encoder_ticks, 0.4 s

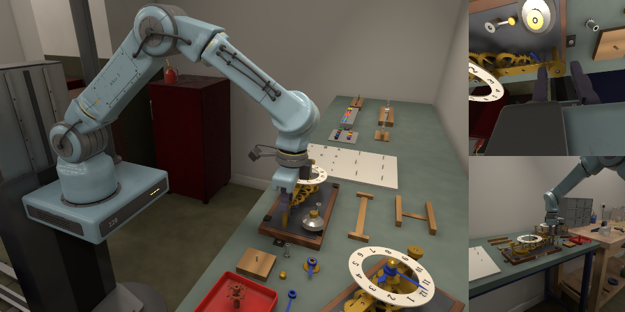R joints -6 42 0 84 -17 64 -14, 643 56 94, 0 0 -100, 4 -100 1, 34. Torso joints 534. Base. Camera 781 -530 461, -39 83 -41, 91 42 0
1982,2523,2044,2999,1850,2775,1889,34,534,0,0,2048

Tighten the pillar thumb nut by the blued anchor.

2083,2512,2196,3037,1729,2762,1372,34,534,0,0,2048
